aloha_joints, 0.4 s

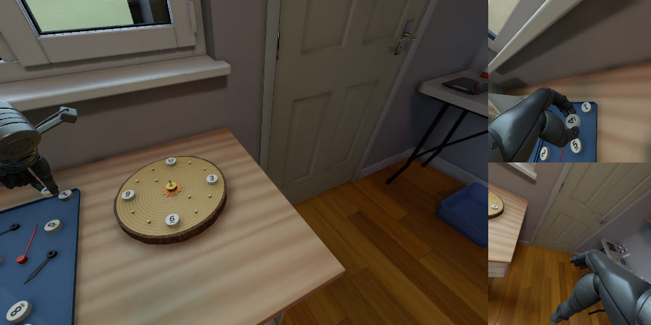R joints 169 81 -90 115 -72 115 -142, 299 -378 363, 1 0 -100, 100 0 1, 96, tips 15 -12 123, 21 106 124, 4 106 125, -13 107 122, -28 104 102. L joints 129 70 -118 101 62 -89 95, 517 487 90, 0 0 -100, -42 -91 0, 23, tips 15 -26 124, 24 -63 126, 6 -66 125, -10 -41 57, -22 -41 52. Torso joints 161. Base. Head 3 29. Camera 183 5 468, 76 5 -65, 5 -100 -1
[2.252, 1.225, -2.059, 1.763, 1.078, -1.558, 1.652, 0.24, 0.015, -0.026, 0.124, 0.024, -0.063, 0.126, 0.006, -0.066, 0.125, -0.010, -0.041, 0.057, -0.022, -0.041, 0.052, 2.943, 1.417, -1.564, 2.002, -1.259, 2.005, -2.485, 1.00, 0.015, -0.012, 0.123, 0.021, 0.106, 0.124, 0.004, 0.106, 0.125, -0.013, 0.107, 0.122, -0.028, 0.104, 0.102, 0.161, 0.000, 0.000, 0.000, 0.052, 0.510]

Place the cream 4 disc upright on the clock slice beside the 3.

[2.302, 1.238, -2.031, 1.959, 1.145, -1.297, 1.223, 0.09, 0.017, -0.040, 0.120, 0.022, -0.055, 0.124, 0.006, -0.061, 0.123, -0.010, -0.042, 0.056, -0.022, -0.042, 0.051, 2.947, 1.414, -1.561, 1.997, -1.257, 2.009, -2.485, 1.00, 0.015, -0.012, 0.123, 0.021, 0.106, 0.124, 0.004, 0.106, 0.125, -0.013, 0.107, 0.122, -0.028, 0.104, 0.102, 0.159, 0.000, 0.000, 0.000, 0.053, 0.509]
